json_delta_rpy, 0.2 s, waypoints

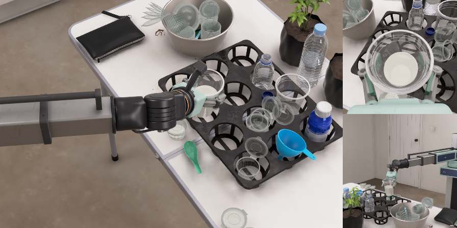R 861 -214 132, 80 33 -50, 34 -94 -8, 72. Camera 303 -958 1173, 33 54 -77, 85 -53 -1

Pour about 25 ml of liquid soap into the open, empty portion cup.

{"arm": {"position": {"x": -4.9, "y": -32.6, "z": 0.4}, "rotation": {"roll": 9.3, "pitch": 3.4, "yaw": 0.2}, "grip": 0.72}}
